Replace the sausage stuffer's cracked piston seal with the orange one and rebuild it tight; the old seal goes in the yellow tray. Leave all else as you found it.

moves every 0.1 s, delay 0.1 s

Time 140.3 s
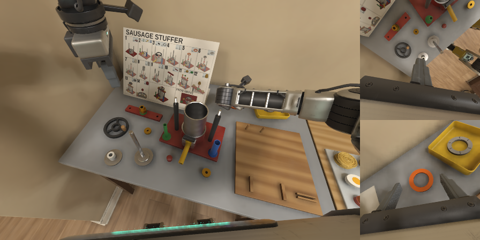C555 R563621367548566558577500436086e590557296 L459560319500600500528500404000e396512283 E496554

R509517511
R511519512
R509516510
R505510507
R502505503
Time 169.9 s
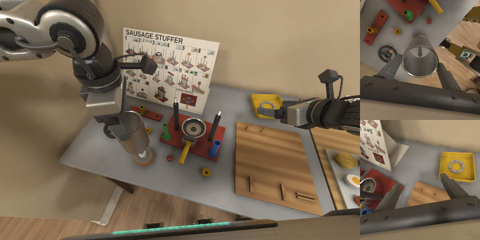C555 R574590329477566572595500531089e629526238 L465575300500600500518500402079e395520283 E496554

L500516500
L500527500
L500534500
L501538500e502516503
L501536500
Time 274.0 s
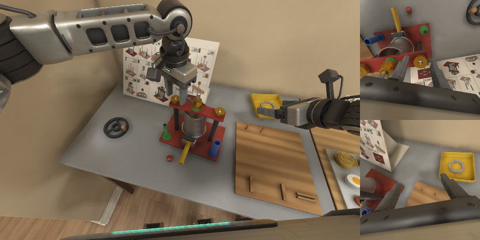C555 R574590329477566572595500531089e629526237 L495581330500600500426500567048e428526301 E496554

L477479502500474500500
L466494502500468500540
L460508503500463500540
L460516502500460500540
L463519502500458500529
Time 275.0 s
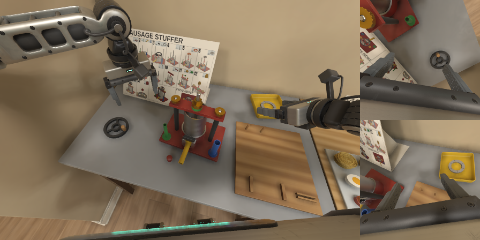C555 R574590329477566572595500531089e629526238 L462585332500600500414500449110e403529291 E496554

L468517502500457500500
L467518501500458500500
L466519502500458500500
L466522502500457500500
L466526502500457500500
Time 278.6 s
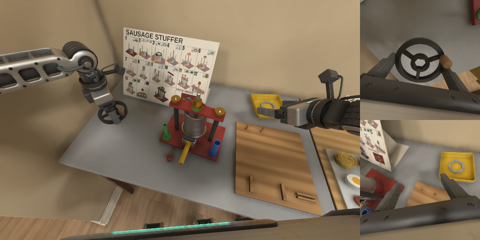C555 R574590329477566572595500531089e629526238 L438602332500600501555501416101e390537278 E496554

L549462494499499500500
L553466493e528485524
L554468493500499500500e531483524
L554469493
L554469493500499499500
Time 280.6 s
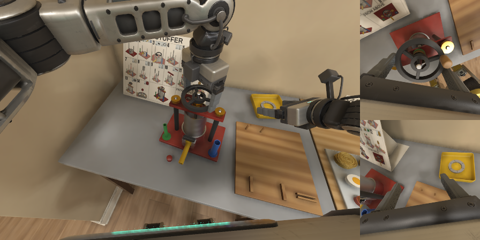C555 R574590329477566572595500531089e629526237 L512576323500600500558500419101e443524302 E496554

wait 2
L499501500500499500500
L498503500500498500500
L499504501
L500505500
L500506500
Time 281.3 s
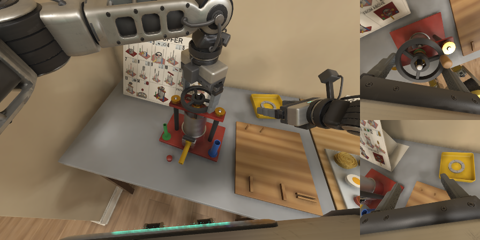C555 R574590329477566572595500531089e629526238 L512578324500600500560500420101e443525302 E496554

L500500500
hold
L500500500500500500500
hold
hold
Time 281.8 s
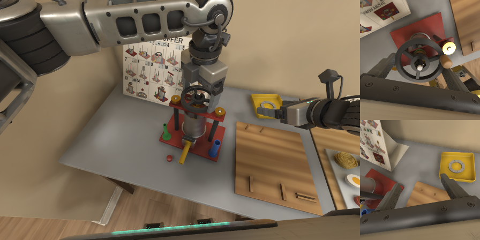C555 R574590329477566572595500531089e629526237 L512577324500600500560500420101e443525302 E496554

hold
L500501501500494500500
L500503501500488500500
hold
L500501500500501500500
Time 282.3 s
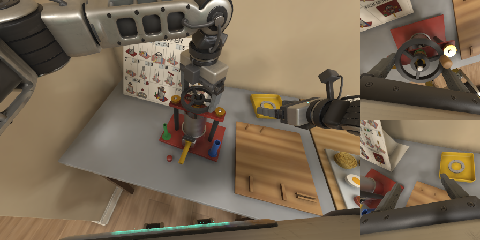C555 R574590329477566572595500531089e629526237 L512578324500600500568500426101e443525302 E496554

L500499499500509500500
L500499498500514500500
L501500499500514500500
L502500499500510500500
L502500499500502500500
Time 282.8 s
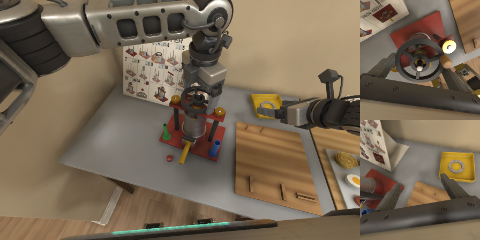C555 R574590329477566572595500531089e629526237 L512578324500600500553500415101e443525302 E496554

L502500500500494500500
L502500500499488500500
L502500501499485500500
L501500501500488499500
L501500501
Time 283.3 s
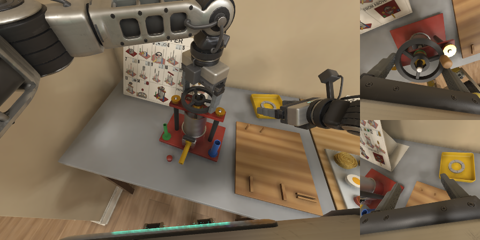C555 R574590329477566572595500531089e629526237 L512578324499600499565500424101e444525302 E496554

L500499501500503499500
L500500501500509500500
L499500501500507500500
L500500501500503500500
hold
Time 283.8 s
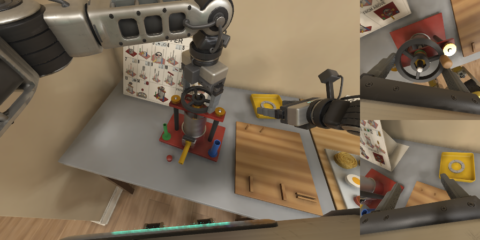C555 R574590329477566572595500531089e629526238 L512578324500600500560500420101e444525302 E496554

hold
hold
L500501500
L500503500
L500505500
L500505500
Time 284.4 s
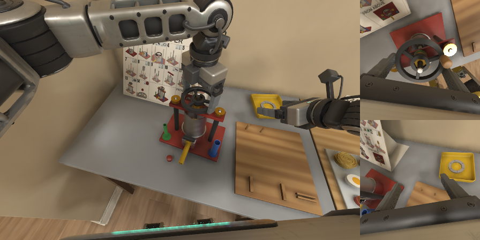C555 R574590329477566572595500531089e629526238 L512579324500600500560500420101e444525302 E496554

L500505500
L500504500
hold
hold
L500502500500500500510
hold
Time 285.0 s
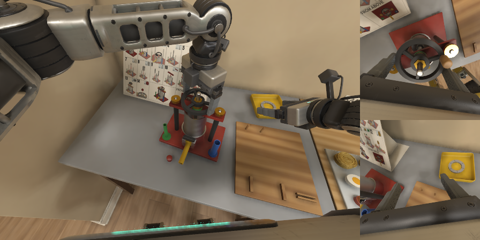C555 R574590329477566572595500531089e629526238 L512581324500600500560500420101e444526303 E496554

hold
hold
L500496500
L500490500
L500480500
L500468500
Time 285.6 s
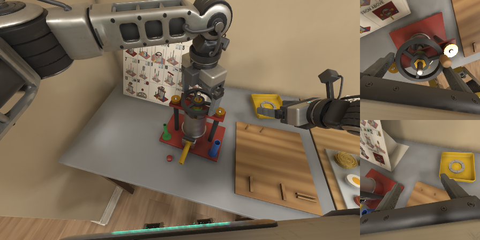C555 R574590329477566572595500531089e629526237 L512578324500600500560500420110e444524302 E496554

L499462498500501500500
L497461496500504500500
L492472491500506500500
L486489485500506500500
L480508478500508500460
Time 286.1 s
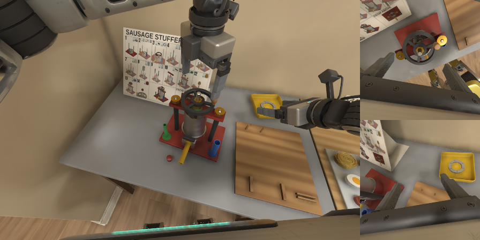C555 R574590329477566572595500531089e629526238 L510561321500600500555500416110e440517302 E496554

L475524473499511500460
L472533469499513500460
L471534469500515500474
L474537472500516501500
L479542477499516501500
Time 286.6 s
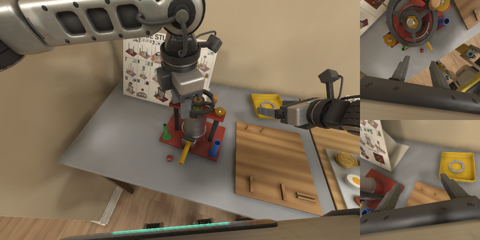C555 R574590329477566572595500531089e629526238 L496575306500600501534500406044e423526299 E496554

L485549484499516500500
L490555489500516500500
L494558493500516500500
L496559496500515500500
L497557498500513500500
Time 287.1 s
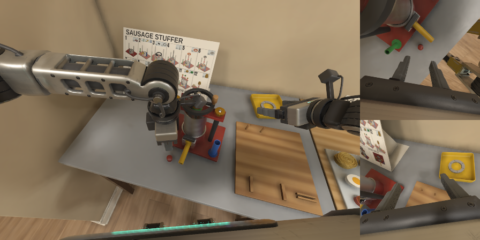C555 R574590329477566572595500531089e629526238 L490601299500600500508500400044e418538297 E496554

L498552499500510500500
L499540499500506500500
L500527500500503500500
L500514500
L500505500
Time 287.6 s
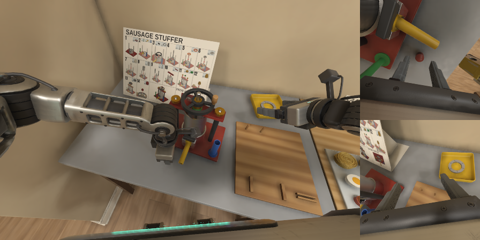C555 R574590329477566572595500531089e629526237 L489625298500600499492499400044e420550295 E496554

L500501500
hold
hold
L500506500
L500513500
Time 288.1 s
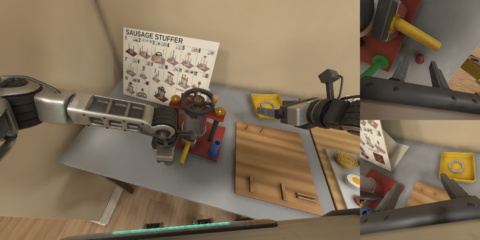C555 R574590329477566572595500531089e629526238 L489626299500600500492500400044e420551295 E496554

L500515500
L500512500
L500507500
L500502500501500500460
L500500500501500500460
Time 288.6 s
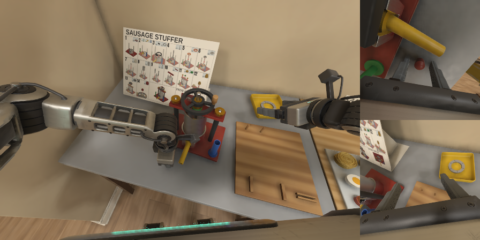C555 R574590329477566572595500531089e629526238 L489632298500600500492500400039e421554294 E496554

L500500500500500500477
hold
L500499501
L500495501
L500489500
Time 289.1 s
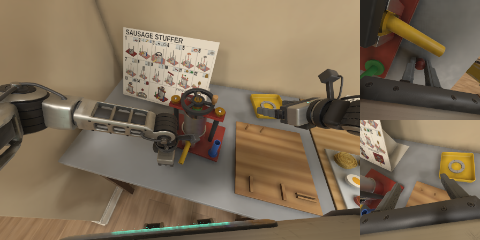C555 R574590329477566572595500531089e629526238 L489632299500600500492500400021e421554294 E496554

L500478500
L500467500500498500500
L501454501500497500500
L502445501500496500500e497469507
L503441503500495500500
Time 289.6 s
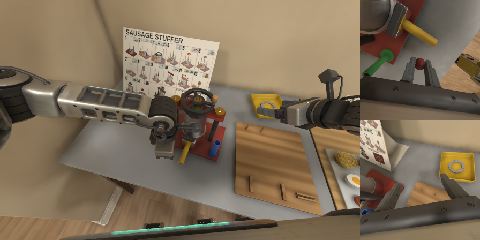C555 R574590329477566572595500531089e629526238 L489611299500600501496501400021e419543296 E496554

L505441505499494500500
L508442509499493500500
L512445513500493500500
L518453518500494500500
L524461524500494500500
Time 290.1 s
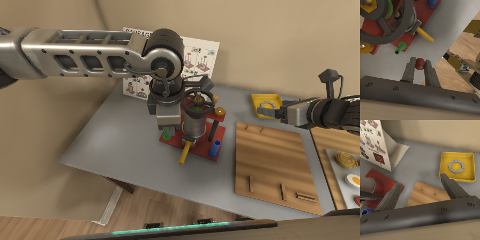C555 R574590329477566572595500531089e629526237 L494584304500600500507500400021e421530299 E496554

L528464530500494500500
L530464532500495500500
L528469530500496500500
L525477526501496500500
L518492519
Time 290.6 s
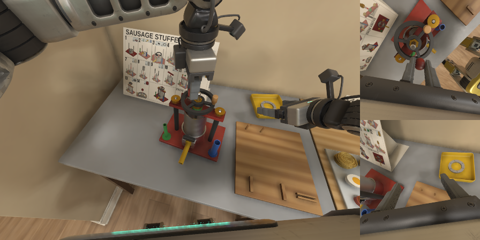C555 R574590329477566572595500531089e629526237 L508565319500600499516499401021e437520302 E496554

L510505512501499500500
L504513506
L501514502
L500509500
hold
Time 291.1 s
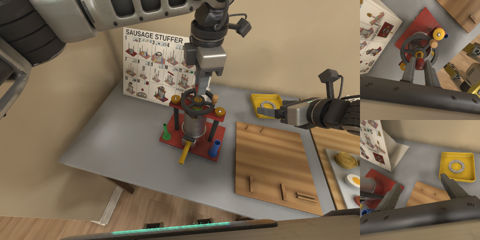C555 R574590329477566572595500531089e629526237 L512569324500600500518500402021e444520302 E496554

hold
L500503501
L500505501
L500506501
L500505500
L500507500
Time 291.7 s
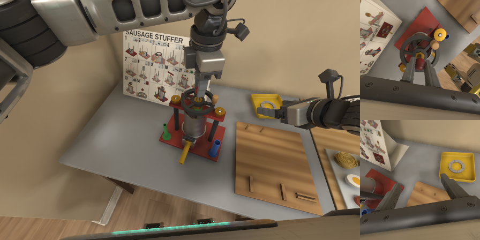C555 R574590329477566572595500531089e629526237 L512571324500600500518500402021e444522302 E496554

L500508500
L500509500
L500508500
L500511500
L500513500
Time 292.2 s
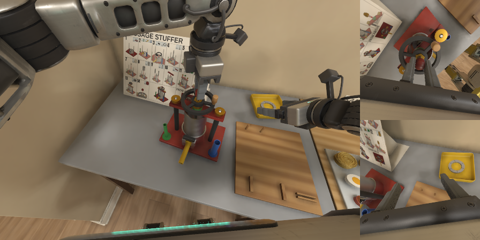C555 R574590329477566572595500531089e629526238 L512573324500600501518501402021e444523303 E496554

hold
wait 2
L500509500
L500506500
L500502500
L500499500
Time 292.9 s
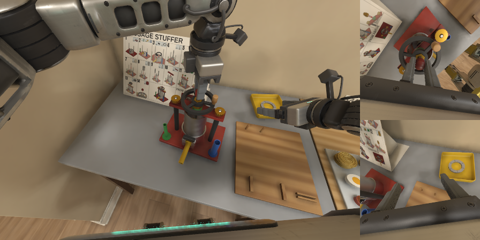C555 R574590329477566572595500531089e629526238 L512573324500600500518500402021e444523302 E496554

hold
hold
L500499500500500500523
hold
hold
hold
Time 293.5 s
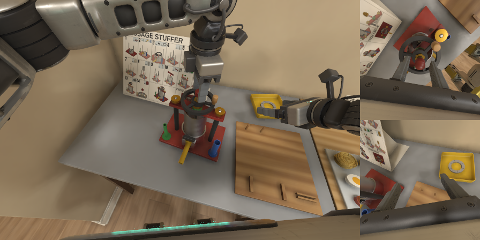C555 R574590329477566572595500531089e629526237 L512573324500600500518500402044e444523302 E496554

L500499500
L500494500
L500488499
L499479498
L497472495500500500540
L492474489500500500540
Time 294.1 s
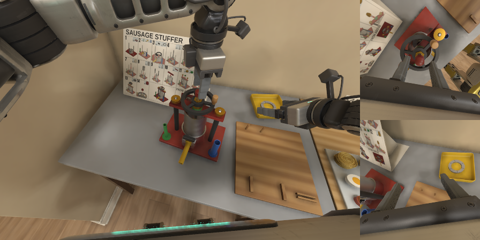C555 R574590329477566572595500531089e629526237 L512568324500600500518500402044e444520302 E496554

L486481481500500500540
L482487475500500500526
L480490473
L484493479
L490496486
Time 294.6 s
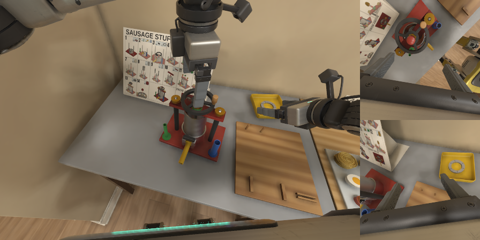C555 R574590329477566572595500531089e629526237 L505558313500600501518501402110e435515301 E496554

L496498494
hold
hold
hold
hold
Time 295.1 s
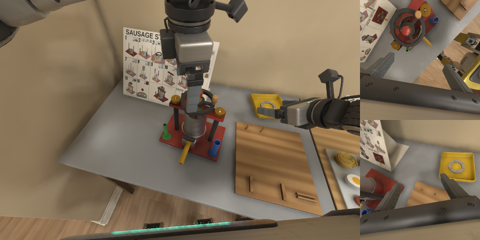C555 R574590329477566572595500531089e629526237 L502556310500600500518500402110e432514300 E496554

hold
hold
hold
hold
hold
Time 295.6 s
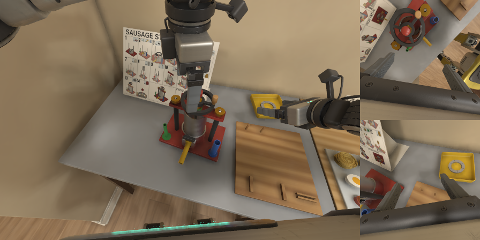C555 R574590329477566572595500531089e629526237 L502556310500600500518500402110e432515300 E496554

done
